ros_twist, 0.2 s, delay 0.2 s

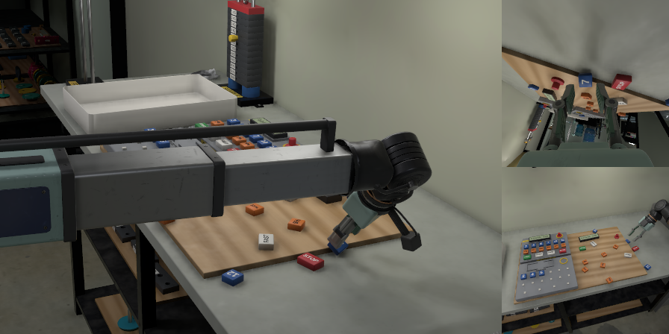R 861 45 53, 4 60 -80, -94 -26 -24, 38. Base. Camera 169 -889 618, 44 82 -36, 89 -46 3

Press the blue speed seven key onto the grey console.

twist: {linear: {x: 0.004, y: 0.042, z: -0.052}, angular: {x: 0.00, y: 0.00, z: 0.02}}
gripper: {position: 0.038}
cmd_vel: {linear: {x: 0.000, y: 0.000}, angular: {z: 0.00}}
